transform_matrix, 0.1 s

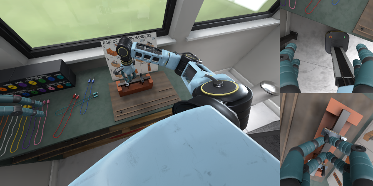R 475 -222 153, 0 0 -100, 99 13 0, 4, tips 18 -9 130, 19 11 130, -19 5 131, -19 -6 130. L 361 199 379, 0 0 -100, 0 -100 0, 112, tips 19 66 131, 19 -66 131, -19 -66 131, -19 66 131. Base. Head -36 58. Camera 109 -40 630, 42 -31 -85, -59 -81 0
right matrix: -0.130 0.991 0.000 0.475 0.991 0.130 0.000 -0.222 0.000 0.000 -1.000 0.153; gripper: 0.004; thumb: 0.018 -0.009 0.130; index: 0.019 0.011 0.130; middle: -0.019 0.005 0.131; ring: -0.019 -0.006 0.130
left matrix: 1.000 0.001 -0.002 0.361 0.001 -1.000 -0.001 0.199 -0.002 0.001 -1.000 0.379; gripper: 0.112; thumb: 0.019 0.066 0.131; index: 0.019 -0.066 0.131; middle: -0.019 -0.066 0.131; ring: -0.019 0.066 0.131
base: 0.000 0.000 0.000
head: -0.632 1.019

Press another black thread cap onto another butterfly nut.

right matrix: -0.131 0.991 0.002 0.475 0.991 0.131 0.000 -0.223 0.000 0.002 -1.000 0.141; gripper: 0.000; thumb: 0.018 0.001 0.125; index: 0.019 -0.006 0.121; middle: -0.019 -0.014 0.120; ring: -0.019 0.012 0.120
left matrix: 1.000 0.001 -0.002 0.361 0.001 -1.000 0.000 0.199 -0.002 0.000 -1.000 0.379
